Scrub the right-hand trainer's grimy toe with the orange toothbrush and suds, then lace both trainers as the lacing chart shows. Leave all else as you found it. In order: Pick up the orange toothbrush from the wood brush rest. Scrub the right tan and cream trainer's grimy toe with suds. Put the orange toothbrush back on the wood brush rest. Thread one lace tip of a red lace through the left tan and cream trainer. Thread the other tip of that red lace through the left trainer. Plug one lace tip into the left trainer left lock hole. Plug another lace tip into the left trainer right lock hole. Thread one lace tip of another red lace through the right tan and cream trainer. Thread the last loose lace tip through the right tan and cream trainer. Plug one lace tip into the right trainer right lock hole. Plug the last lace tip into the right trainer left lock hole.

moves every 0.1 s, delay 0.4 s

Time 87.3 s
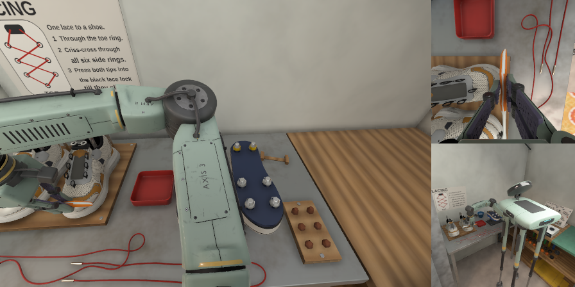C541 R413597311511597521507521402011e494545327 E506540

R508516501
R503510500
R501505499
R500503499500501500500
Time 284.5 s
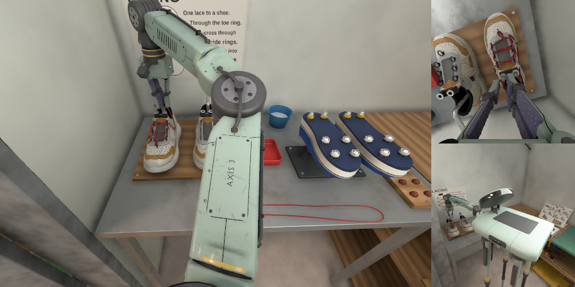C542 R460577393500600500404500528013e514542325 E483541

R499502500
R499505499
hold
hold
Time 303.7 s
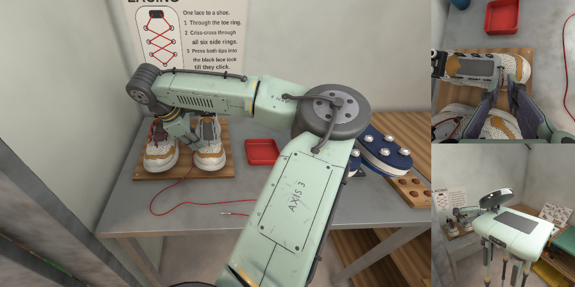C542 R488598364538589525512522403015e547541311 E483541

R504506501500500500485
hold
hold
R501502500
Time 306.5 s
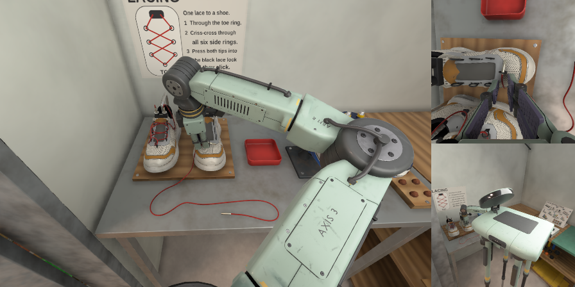C542 R492596365509596526512525404021e562551302 E483541

R514503498509496508492
R529506497519491517500e554541444
R537505495524490520500
R533503495523490518500
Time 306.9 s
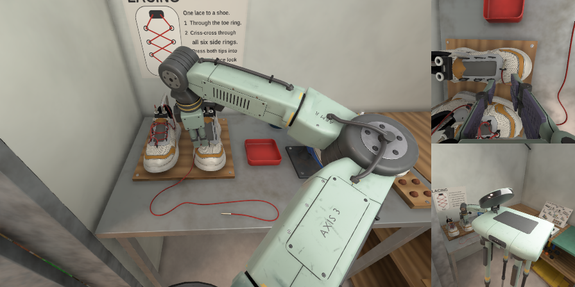C542 R492592364510596526512525404030e562549301 E483541

R519502497515494512500
hold
R500500500
hold
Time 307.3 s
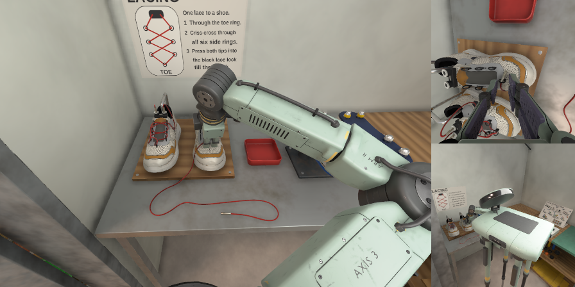C542 R501594363489588547514548413022e579563283 E483541

R501501500499500500492
R500503503492503503500
R499506505484505507500
R499507507480507508500
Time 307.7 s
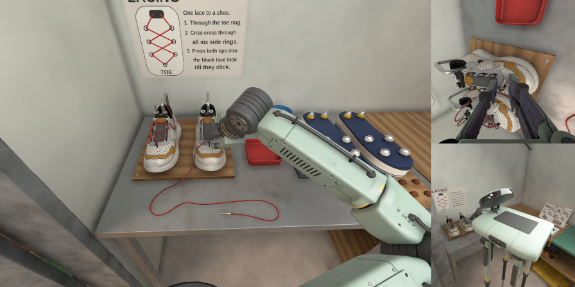C542 R506594362477579557513560421022e585576271 E483541

R500507507480507507500
R500506506480507506500e489490523
R499506506481507505500e490490520
R498509505488505503500
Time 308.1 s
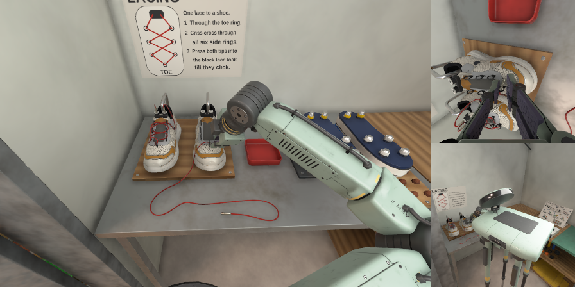C542 R506595363475584548507551414014e583575275 E483541

R497510503496502501486
R498507501
R499503501
hold
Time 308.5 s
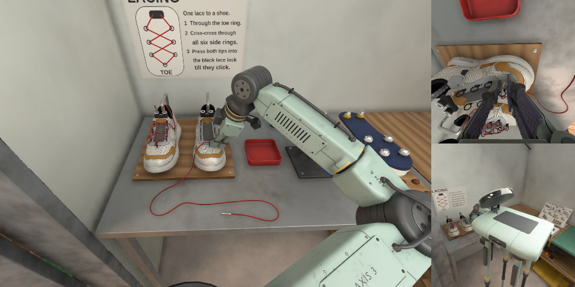C542 R506598365471592528495527404014e579572284 E483541

hold
hold
hold
hold
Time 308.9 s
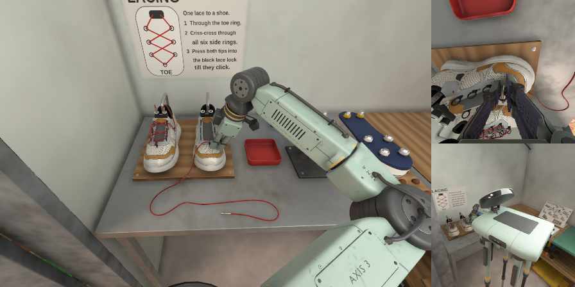C542 R506601366470593522492521403011e578572286 E483541

R501500502501505500500
R503499501501508500500
R505498500501509500500
R507496499500510498500
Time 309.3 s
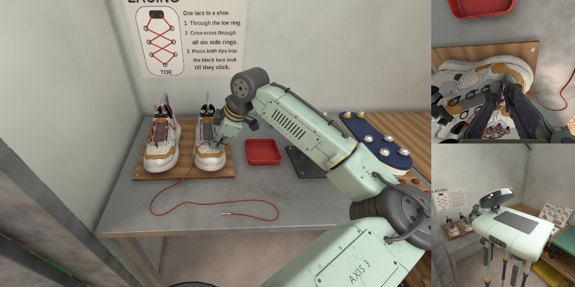C542 R505601366470593521493520402005e578572286 E483541

R507492492496517489500
R507488485492525479500e485443511
R507489477490531480500e482443510
R509496469490535487500e487459502
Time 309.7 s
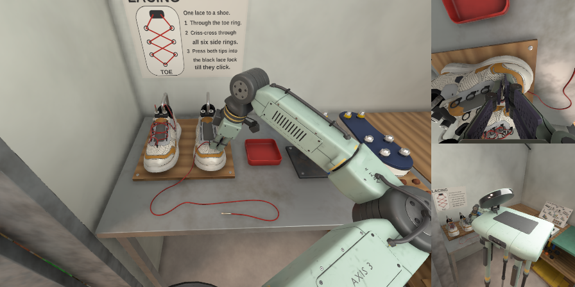C542 R506601365472593524484521403005e579572285 E483541

R512507461490537498500e502484488
R513515454490538506500e514501475
R512519453491532509500e519509467
R511519455493524507500e518510465
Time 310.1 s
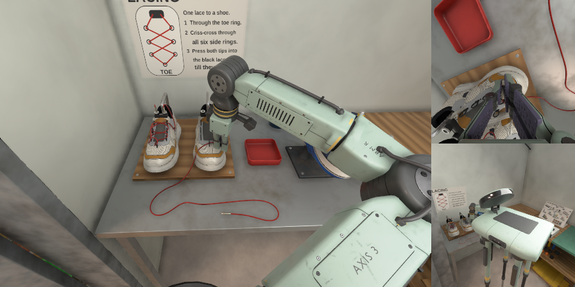C542 R509597359501598520457518412005e574554287 E483541

R510517458496516504500e516510465
R509516460498510503500e514511465
R509516462498506501500e512509466
R509517463499504501500e510511465
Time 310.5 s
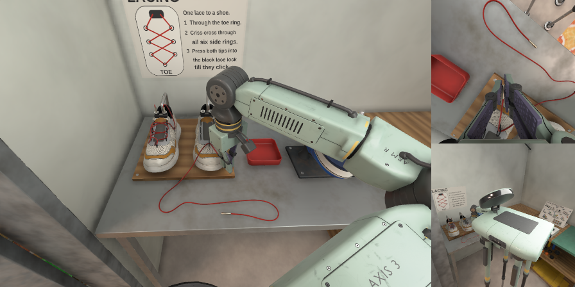C542 R514602341504600505418506443005e578551278 E483541

R509517462499503500500e509511463
R508515467499503500500e506509467
R500512494499506500500e502503495
R492508523500508500500e496496526
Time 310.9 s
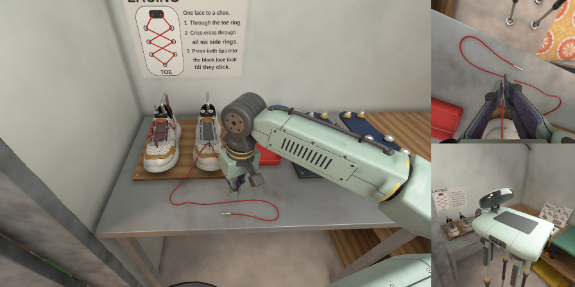C542 R518609324500600501409500459005e585555262 E483541

R489506537500509500500
R488506537500509500500
R490508529501507500500
R493511521501505500500
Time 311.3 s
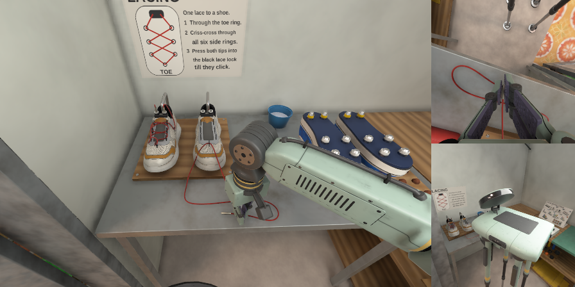C542 R521615312500600500407500463005e587559251 E483541

R497508511
R499502504
hold
hold
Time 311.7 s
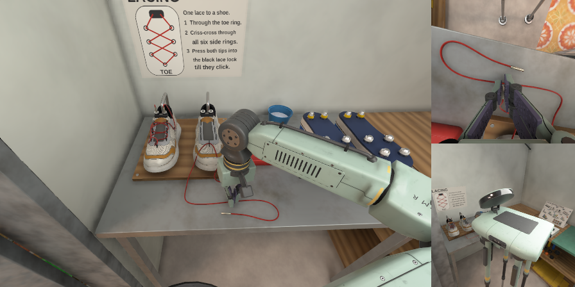C542 R516619327500600499403500477005e584558267 E483541

R500500500500500500510
R500500500500500500506
hold
R500501500
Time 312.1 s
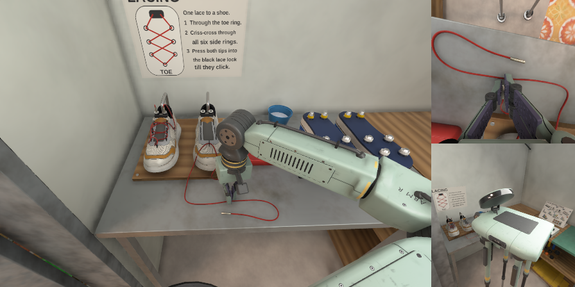C542 R515620330500600500402500479005e583559270 E483541

R500500500500499500524
R500493501500491500500e499496500
R499487502500480500500e499496501
R499489503500469500500e499504505
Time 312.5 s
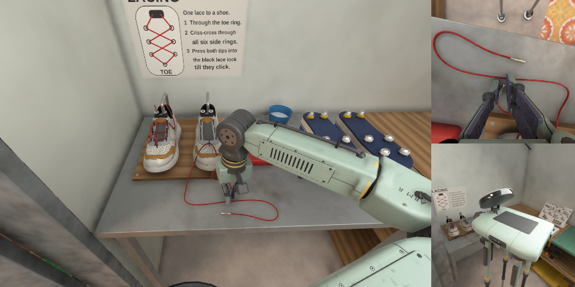C542 R515620330500600500402500479012e583559270 E483541

R499496504500461500500e500510506
R499500505500456500500e500512507
R499501505500455500500e500513507
R499500505500456500500e500511506
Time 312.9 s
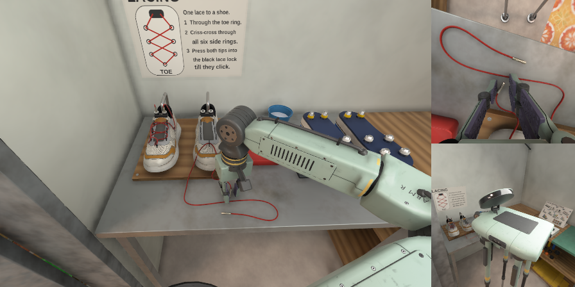C542 R515617330500600500406500465028e583558270 E483541

R499500504500456500500e499509506
R499500504500456500500e499509506
R499500505500455500500e499512507
R499500505501456500500e499510505
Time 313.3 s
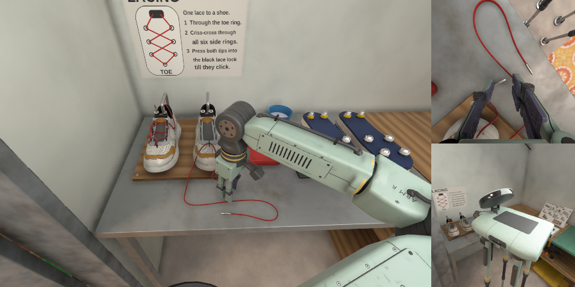C542 R515617332500600500444500417036e583563273 E483541

R499500504501455500500e499508504
R499500504500456500500
R499500505500456500500e498506506
R499501505500455500500e498492503
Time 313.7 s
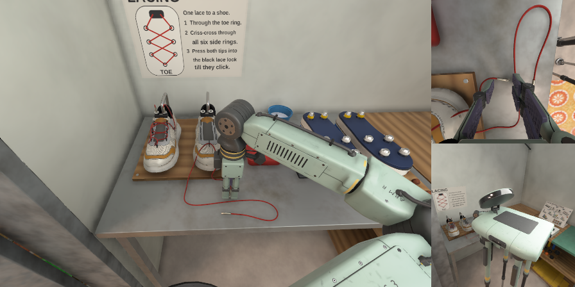C542 R515617334500600500506500400036e583567276 E483541

R499500504500456500500e498490502
R499500504500456500500e498500504
R499500505500455500500e498508506
R499500505500455500500e499508505
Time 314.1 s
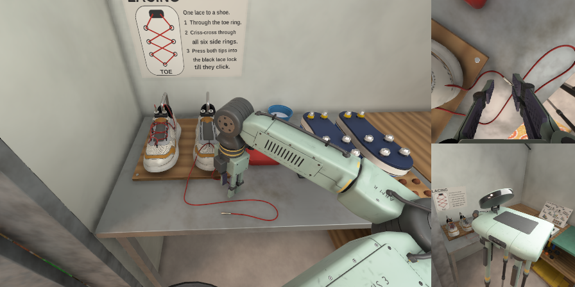C542 R514617336500600500566500425036e582571278 E483541

R499500504500459500500e499506504
R500500502501474500500
R500500501
R500500500500499500500
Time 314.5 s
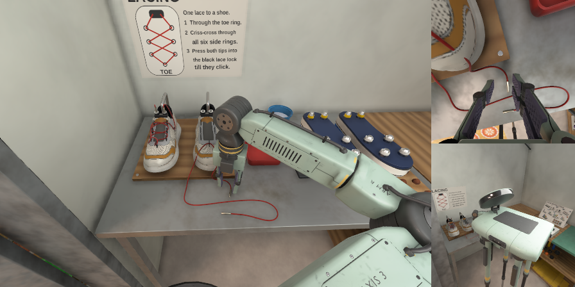C542 R514617338500600500598500482036e581570280 E483541

hold
R500500500500502500479
R502501499500511500500
R505502499500521500500
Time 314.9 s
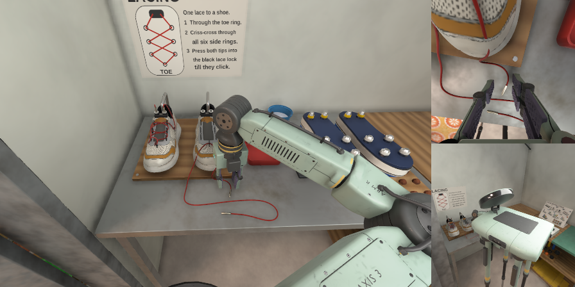C542 R514617339500600500598500521036e581571281 E483541

R507503499500527500500
R506504499500526500500e503496493
R503506499500516500500
R501507499
